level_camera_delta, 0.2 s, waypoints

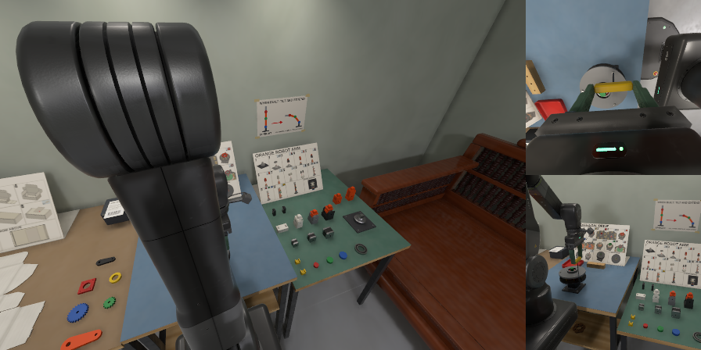R -129 539 411, 0 100 1, 38 1 -93, 71. Base. Camera 740, 0 58 81, 100 0 0

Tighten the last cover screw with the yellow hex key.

R500501500499533501490 B500500500
